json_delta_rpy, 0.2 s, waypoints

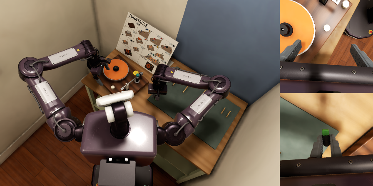R 404 -190 120, 0 0 -100, 2 100 0, 15. L 499 137 175, -8 -30 -95, -97 24 1, 110. Base. Camera -202 -37 1293, 47 -4 -88, 3 -100 6

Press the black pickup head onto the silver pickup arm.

{"right": {"position": {"x": -16.4, "y": 144.6, "z": 21.2}, "rotation": {"roll": 0.0, "pitch": 0.0, "yaw": -4.5}, "grip": 0.07}, "left": {"position": {"x": 34.6, "y": -49.0, "z": -2.7}, "rotation": {"roll": -5.3, "pitch": 0.9, "yaw": -10.8}}, "base": {"forward": -0.6, "left": 0.7, "turn_left": 0.0}}
